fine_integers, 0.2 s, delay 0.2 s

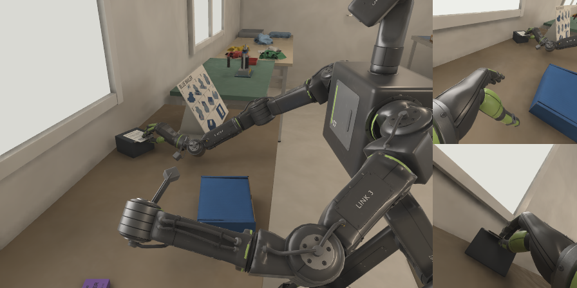R 733 -395 878, 85 -32 -42, 39 -15 91, 2, tips 15 39 125, 21 56 126, 4 56 125, -13 54 122, -28 58 109. L 559 183 924, -38 -48 -79, -79 62 0, 96, tips 15 12 123, 21 -106 124, 4 -106 126, -13 -107 122, -28 -105 102. Base. Camera 414 787 1435, 2 -90 -44, -100 -3 0
73309,-39456,87762,17171,11869,7639,164,1513,3948,12513,2098,5582,12586,434,5642,12508,-1279,5386,12197,-2772,5750,10887,55919,18343,92441,10985,-22694,3820,9600,1506,1180,12281,2138,-10565,12425,381,-10573,12576,-1254,-10655,12151,-2804,-10463,10206,0,0,0

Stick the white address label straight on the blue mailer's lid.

73381,-39479,88397,17175,11870,7637,1,1528,4862,12192,2106,4963,12399,431,5443,12445,-1291,5119,12125,-2778,5125,10889,55941,18344,92430,10978,-22688,3830,9600,1510,1189,12279,2122,-10516,12418,383,-10590,12574,-1252,-10672,12146,-2847,-10462,10181,-20,10,-2
